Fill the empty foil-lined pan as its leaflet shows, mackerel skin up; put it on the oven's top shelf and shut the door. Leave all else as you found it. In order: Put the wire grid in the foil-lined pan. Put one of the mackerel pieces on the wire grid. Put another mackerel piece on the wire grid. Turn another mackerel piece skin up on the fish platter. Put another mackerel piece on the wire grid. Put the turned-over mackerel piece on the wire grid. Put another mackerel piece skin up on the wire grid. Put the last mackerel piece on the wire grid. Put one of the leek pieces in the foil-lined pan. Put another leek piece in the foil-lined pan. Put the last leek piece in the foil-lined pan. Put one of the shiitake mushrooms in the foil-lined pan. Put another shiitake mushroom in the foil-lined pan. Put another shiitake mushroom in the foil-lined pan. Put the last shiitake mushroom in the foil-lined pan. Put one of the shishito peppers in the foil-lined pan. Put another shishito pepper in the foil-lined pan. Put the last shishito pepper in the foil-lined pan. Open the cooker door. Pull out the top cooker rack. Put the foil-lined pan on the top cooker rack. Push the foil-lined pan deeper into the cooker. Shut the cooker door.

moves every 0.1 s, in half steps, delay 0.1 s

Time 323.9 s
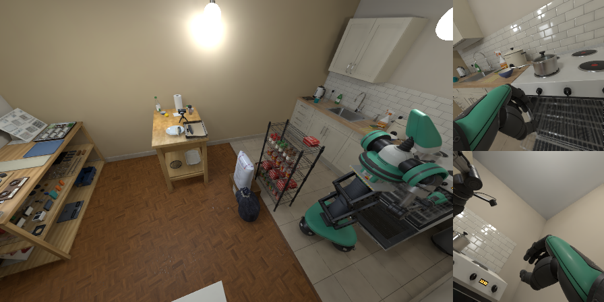C539 R960746443592524532523403508020t515530624i521564626m504565626r487564622l472567609e833744401 L989742533550587503448533421024t515473624i521434625m504433625r487433621l472431609e871737520

hold
L501498494497500499500
L506502475489498502500e511494503
L512510448479496504500e524488509
L515518422468490508500e537480517
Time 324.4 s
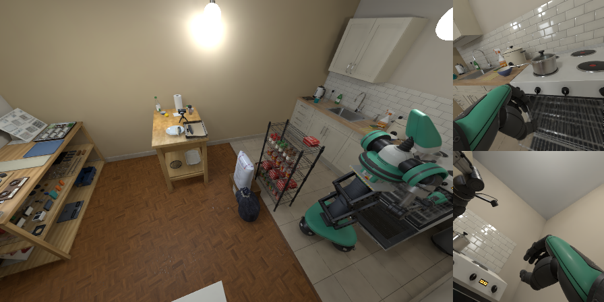C539 R960746443592524532523403508020t515530624i521564626m504565626r487564622l472567609e833744401 L990743530549587499448529419024t515473624i521434625m504433625r487433621l472431609e872737520

L510528409459484514500e548470520
L499536411459474521500e554462523
L485544430465464527500e556456526
L472546459474454530500e557452528
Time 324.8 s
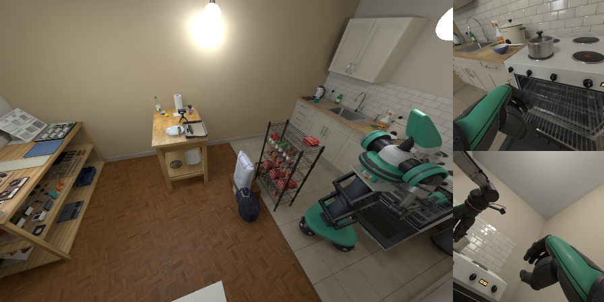C539 R960745443592524532523403508020t515530624i521564626m504565626r487564622l472567609e833744401 L991749511542589482459501409024t515473624i521434625m504433625r487433621l472431609e881732524

L462542493486444530500e555448527
L455534523496438528500e549448526
L455522545505438523500e541452524
L461510550511446517500e532458520
